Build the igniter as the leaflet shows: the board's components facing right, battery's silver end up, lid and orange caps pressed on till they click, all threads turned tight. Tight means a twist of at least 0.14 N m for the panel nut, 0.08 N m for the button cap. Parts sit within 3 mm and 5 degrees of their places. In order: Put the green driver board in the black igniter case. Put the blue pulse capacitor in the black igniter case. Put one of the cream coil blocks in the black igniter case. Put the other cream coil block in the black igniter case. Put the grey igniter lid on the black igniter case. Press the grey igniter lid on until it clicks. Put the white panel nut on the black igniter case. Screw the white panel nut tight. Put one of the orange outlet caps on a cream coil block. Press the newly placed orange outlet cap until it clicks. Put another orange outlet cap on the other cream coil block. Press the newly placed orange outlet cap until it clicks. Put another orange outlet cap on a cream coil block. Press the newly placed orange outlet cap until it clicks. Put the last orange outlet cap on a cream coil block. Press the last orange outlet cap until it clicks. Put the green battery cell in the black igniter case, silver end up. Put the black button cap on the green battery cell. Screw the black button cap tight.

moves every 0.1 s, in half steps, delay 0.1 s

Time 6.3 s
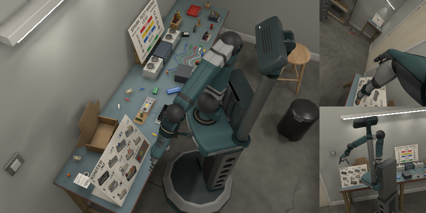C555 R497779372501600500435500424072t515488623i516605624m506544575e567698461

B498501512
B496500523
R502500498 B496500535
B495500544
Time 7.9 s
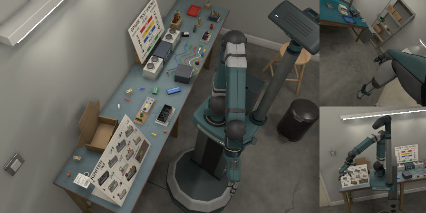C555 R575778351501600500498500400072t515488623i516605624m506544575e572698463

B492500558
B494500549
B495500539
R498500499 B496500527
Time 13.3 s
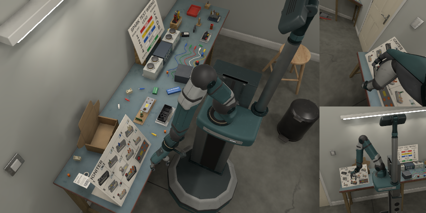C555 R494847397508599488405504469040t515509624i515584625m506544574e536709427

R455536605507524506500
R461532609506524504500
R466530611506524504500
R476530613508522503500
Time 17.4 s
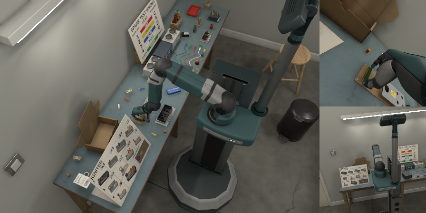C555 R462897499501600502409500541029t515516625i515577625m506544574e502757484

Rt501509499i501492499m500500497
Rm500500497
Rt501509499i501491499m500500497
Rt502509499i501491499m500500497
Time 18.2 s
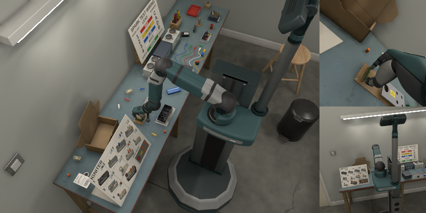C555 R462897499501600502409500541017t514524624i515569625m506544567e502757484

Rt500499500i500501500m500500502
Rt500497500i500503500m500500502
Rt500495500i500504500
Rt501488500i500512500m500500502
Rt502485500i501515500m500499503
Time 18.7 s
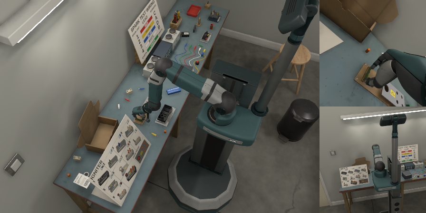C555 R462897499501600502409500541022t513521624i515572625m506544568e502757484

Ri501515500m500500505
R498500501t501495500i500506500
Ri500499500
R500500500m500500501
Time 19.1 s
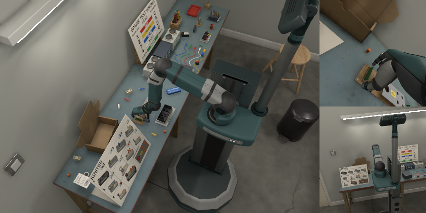C555 R462897499501600502409500541042t515508624i515587625m506543573e502757484

Rm500500501
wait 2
R499500498
hold
R497500499
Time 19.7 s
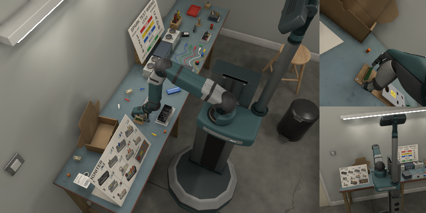C555 R462897499501600502409500541040t515509624i515584625m506544574e502757483

Rt500506500i500494500
hold
Ri500494500
Rt500504500i500495500
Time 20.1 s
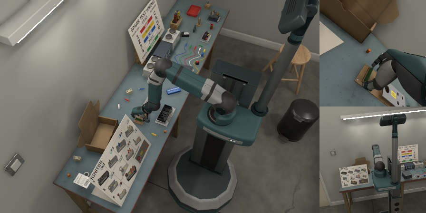C555 R461897499501600502409500541033t515513624i515579625m506544574e502757483

Ri500495500
Rt500504500i500496500
Rt500501500i500499500
Rt501505500i501495500m500500498
Rt501509499i501492499m500500497
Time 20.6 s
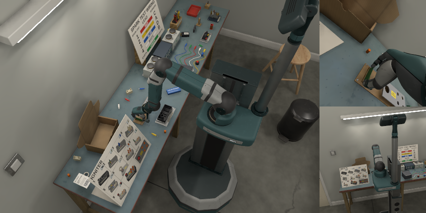C555 R461897499501600502409500541030t515515624i515576625m506544574e502757483

Rm500500497
Rt500510499i500490499m500500497
Rm500500497
Rm500500497
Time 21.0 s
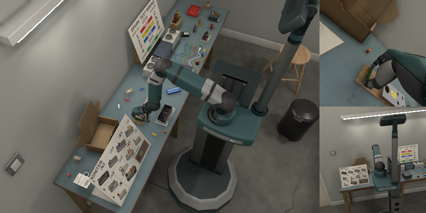C555 R461897499501600502409500541028t515516624i515575625m506544570e502757483

R500498500m500500497
R501494497
R501488497m500500497
R499478498
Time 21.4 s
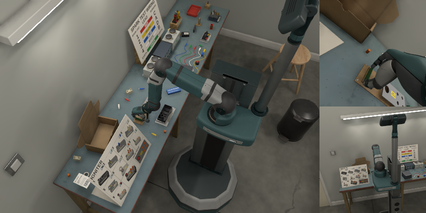C555 R461896499501600502409500540028t515516624i515575626m506544567e502756483

R504470498m500500497
R526466489
R549464478
R571472469m500501499
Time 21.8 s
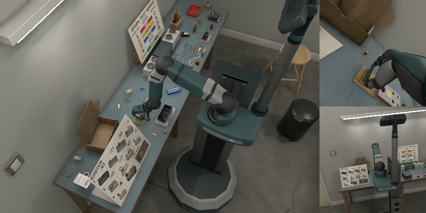C555 R465890497501600502409500541028t515516624i515575626m506544564e504749482

R586482462
R581488465
R562490473
R534496483
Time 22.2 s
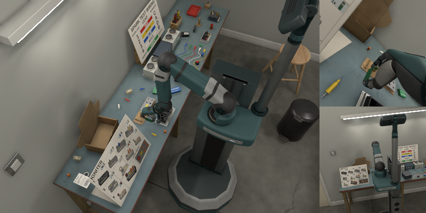C555 R481886490501600502409500541029t515516624i515575626m506545563e506745482

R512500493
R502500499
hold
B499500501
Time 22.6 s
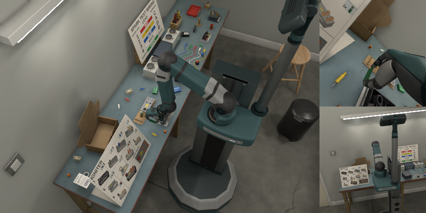C555 R484885488501600502409500541029t515516624i515575626m506545563e506744482

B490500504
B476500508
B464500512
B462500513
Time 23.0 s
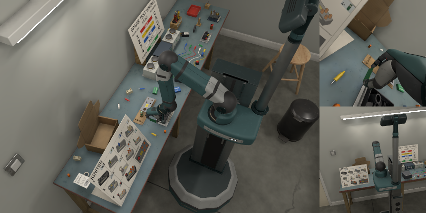C555 R486885493501600502408500539029t515516624i515575626m506545563e510744488

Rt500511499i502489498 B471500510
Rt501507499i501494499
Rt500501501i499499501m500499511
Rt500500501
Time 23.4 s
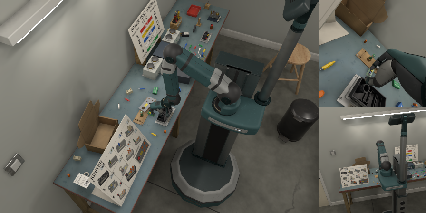C555 R490885500501600502407500537011t515528623i516563624m506545563e512744493

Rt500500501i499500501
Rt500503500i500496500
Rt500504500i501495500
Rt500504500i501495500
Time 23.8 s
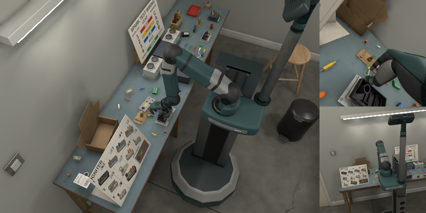C555 R490885500501600502407500537010t515528624i515563625m506544574e512744493

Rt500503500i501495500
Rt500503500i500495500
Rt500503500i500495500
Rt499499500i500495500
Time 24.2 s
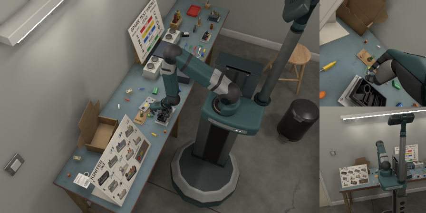C555 R490885500501600502407500537003t515532624i516557626m506544574e512744493

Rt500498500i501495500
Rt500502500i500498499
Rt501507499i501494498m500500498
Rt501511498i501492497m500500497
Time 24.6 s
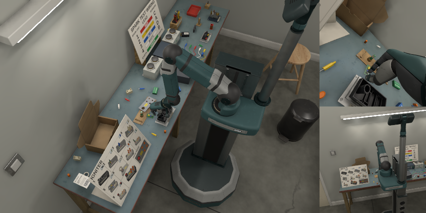C555 R490885500501600502407500537000t515533624i517552625m506544574e512744493

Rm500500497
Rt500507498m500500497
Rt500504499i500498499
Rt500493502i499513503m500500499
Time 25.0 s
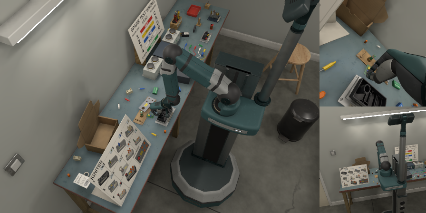C555 R490885499501600502407500537000t516538623i517549624m506544570e512744493

Rt500478504i497535504m500500502
Rt499465503i496547501m500500504
Rt500460499i499539498m500499504
Rt500471496m500500502
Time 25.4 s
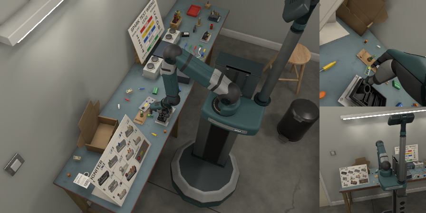C555 R490885499501600502407500537047t515506627i514593627m506543573e512744493

Rt500481496i502512497m500500501
Ri501508498
hold
hold
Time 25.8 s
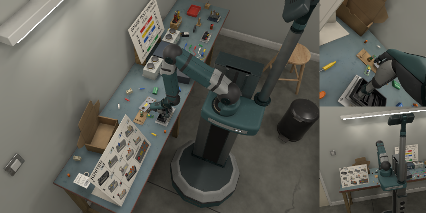C555 R490885499501600502407500537071t515488623i515604624m506543574e512744493

R494504507503498501500t500511501i500487501
R487506511505498502500t500516500
R484508515506498504500t500515499i500488499
R484508515506498504500t500511493i500490489
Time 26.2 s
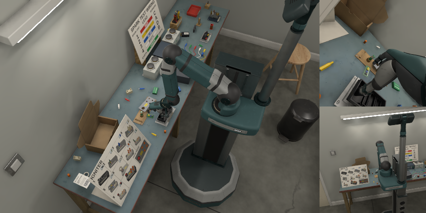C555 R488886502499600505407498536053t518499623i515591625m506543574e512746494

R483510516506496504500t498507498i500488482
R481510516506496504500t497497502i501489484
R483508516506496504500t499499503i500500499
R484508515506498504500t500509495i500499503m500500498
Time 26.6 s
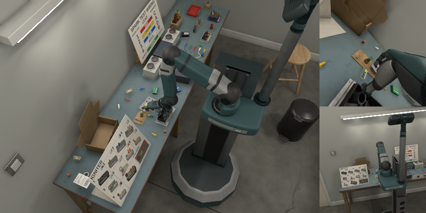C555 R484888505497600509406494534043t516503623i516578609m506543574e511749496

R484508515506498504500t499506494i500498498m500500501
R484510515506496504500t500510486i500497495m500500501
R486512512506496504500t500507488i500499496
R487514512506498504500t501504496i500501500
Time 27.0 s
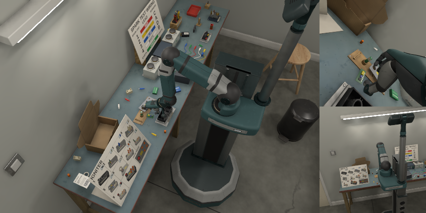C555 R481890508494599513406490531029t516516611i516577608m506543574e510753497

R493518509t500501500i501496498m500500497
R497522503t500501497i500499499m500500499
R500524500t500501496m500500501
R502524499m500500502
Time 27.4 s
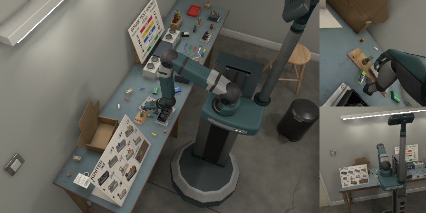C555 R479895509493599514406488531026t516518608i516575607m506543573e509758498

R502524499i500499500m500500501
R502522499t500501500i500500501
R502514499
R502504499
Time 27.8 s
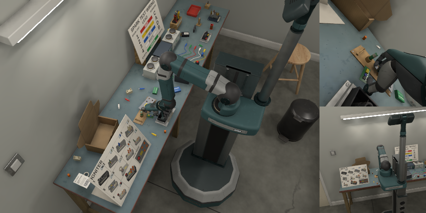C555 R480899509493599515406488531026t516518607i516575608m506543575e508762498

hold
hold
hold
R497510499503498501500
R496518500503498503500
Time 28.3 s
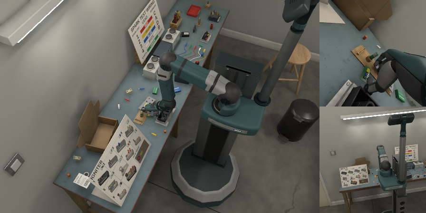C555 R480900509492599515406488530026t516518607i516575608m506543575e508763498

R497520499503498503500
R499516498
R501514497
R501512497t501498500
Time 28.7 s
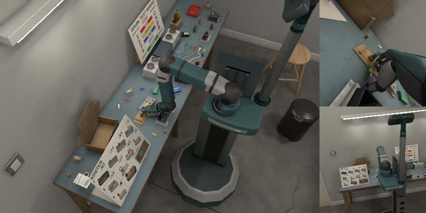C555 R479903509491598516405486529024t516520607i516575608m506543575e507767499

R502510499t501497500
R502510499
R502510499t501496500
hold
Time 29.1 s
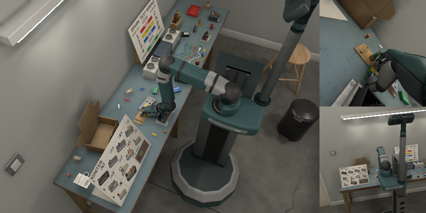C555 R479904509491598516405486529024t515520606i516575608m506543575e507767498

Rt502495501
Rt503495501
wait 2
R504502500t504494501
R504494500
R504486499t504494501
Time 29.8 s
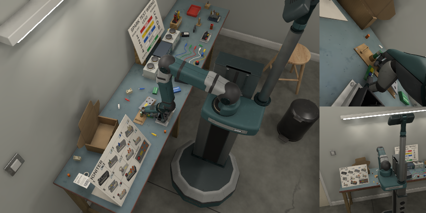C555 R479903509491598516405486529026t517519607i516575608m506543575e507767498

R506482498
R506486500
hold
Rt500499500
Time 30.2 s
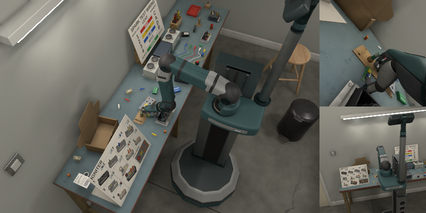C555 R479901509491598516405486529030t520515607i516575608m506543575e507764498

Rt498503499i501494500
Rt498512499i501488500
Rt498512499i501488500
Rt500512500i501495500
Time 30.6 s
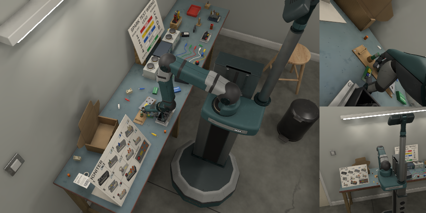C555 R479901509491598516405486529016t518523607i517566608m506543574e507764498

Rt500507500i501497500
hold
Rt499497500i500498499
Rt499497499i500496498m500500498
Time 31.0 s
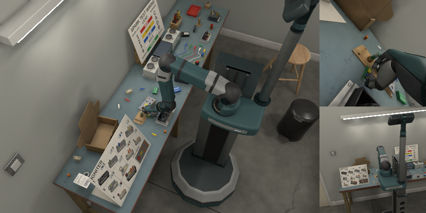C555 R479901509491598516405486529009t517529607i518563608m506543574e507764498

Rt500500499i500499500m500501500
Ri500498499m500500499
Rt501504500i500501501m500500501
Rt500501500i500499500
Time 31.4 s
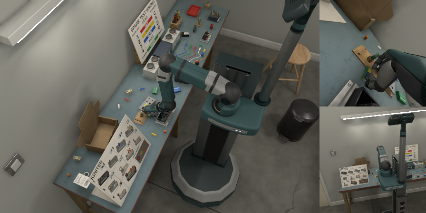C555 R479901509491598516405486529007t518530606i518561607m506543574e507764498

R501500502t500502499i500498499m500500498
R503502507504498499500t500501500i500501500m500500501
R506502515507496497500m500500501
R507504517507496497500
R506506515506498500500
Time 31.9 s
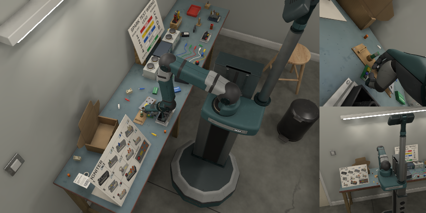C555 R480901511492598519405486527006t517531606i518562607m506543574e508765500

R504510509504498500500
R501514504
R501514502
R500512500
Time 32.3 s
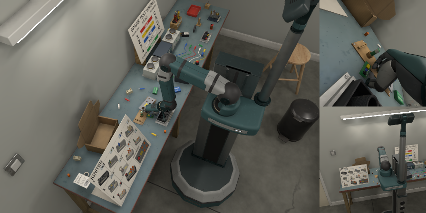C555 R480903513491597522404486526006t517531606i518562608m506543574e508768501

R500508500
R500504500
hold
hold
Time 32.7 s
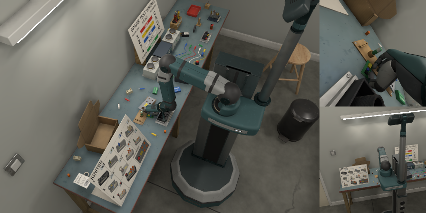C555 R480905513491597522404486526006t517531606i518562607m506543574e508769501

R497502493497500499500i499500501
R493502483496500500500t500500501
R491502478496500501500i499501502
R493502477496498501500
R493504477496498500500
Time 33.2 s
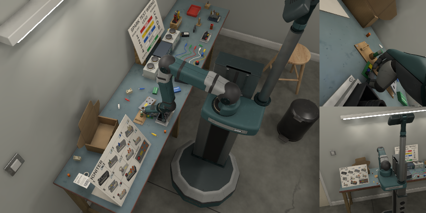C555 R479904510490598519404485526006t517532606i518562608m506543574e506768498

R491504478494500500500t501500500
R489504477
R485504478497498499500i499503501
R487504479497498499500
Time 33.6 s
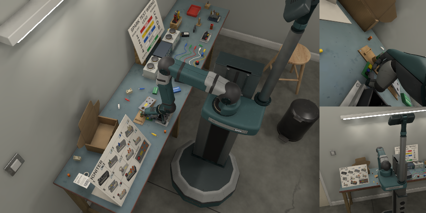C555 R478904505489598516405485526005t517532606i518560608m506543574e505769495

R493502481496498500500i499503501
R496498489i499503501
R499494496
R499484496
